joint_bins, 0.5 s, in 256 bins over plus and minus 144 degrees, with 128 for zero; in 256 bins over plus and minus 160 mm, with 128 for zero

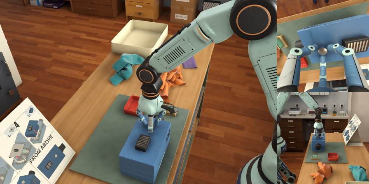R joints -1 16 114 -1 42 -53, 418 7 950, -1 -1 -100, 58 82 -1, 30, tips 0 -23 146, 20 12 147, -20 12 147. Torso joints 265. Base. Camera 136 634 1679, 36 -68 -64, -89 -45 -2

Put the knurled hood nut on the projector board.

128 128 128 128 128 181 54 128 128 128 128 128 128 128 128 128 128 128 128 128
